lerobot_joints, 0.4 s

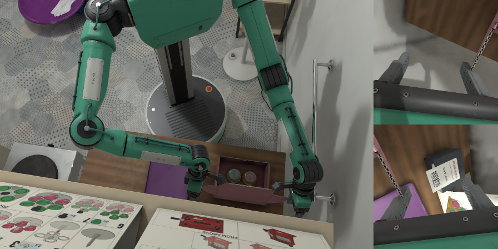R joints 82 28 -108 89 52 -74 -160, 690 -171 212, 43 -25 -87, 70 -52 49, 86. L joints 56 2 -19 44 26 -69 76, 870 137 223, 44 -25 -86, -79 35 -50, 85. Torso joints 806. Base. Camera 870 -200 1380, -37 8 -92, 36 93 -6
{"right_j1.pos": 82.5, "right_j2.pos": 27.7, "right_j3.pos": -108.0, "right_j4.pos": 89.4, "right_j5.pos": 51.9, "right_j6.pos": -73.7, "right_j7.pos": -159.9, "right_grip.pos": 78, "left_j1.pos": 55.6, "left_j2.pos": 2.0, "left_j3.pos": -18.6, "left_j4.pos": 43.9, "left_j5.pos": 26.2, "left_j6.pos": -68.6, "left_j7.pos": 75.7, "left_grip.pos": 77, "t1.pos": 806.1, "forward.pos": 0.0, "left.pos": 0.0, "turn_left.pos": 0.0}

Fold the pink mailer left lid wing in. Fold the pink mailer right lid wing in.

{"right_j1.pos": 82.3, "right_j2.pos": 26.0, "right_j3.pos": -108.0, "right_j4.pos": 92.0, "right_j5.pos": 51.3, "right_j6.pos": -75.9, "right_j7.pos": -157.6, "right_grip.pos": 78, "left_j1.pos": 49.4, "left_j2.pos": 4.0, "left_j3.pos": -18.8, "left_j4.pos": 55.5, "left_j5.pos": 26.0, "left_j6.pos": -73.0, "left_j7.pos": 77.2, "left_grip.pos": 78, "t1.pos": 805.5, "forward.pos": -0.1, "left.pos": 0.0, "turn_left.pos": 0.0}
